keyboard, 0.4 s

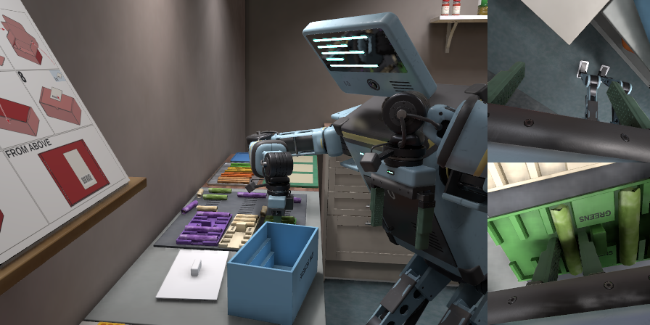R 98 491 1318, 0 100 0, 14 0 99, 25. L 271 289 791, -1 100 0, -36 0 93, 110. Base. Camera 519, 0 21 98, 100 0 0

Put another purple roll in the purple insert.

R> a7 r41 w18
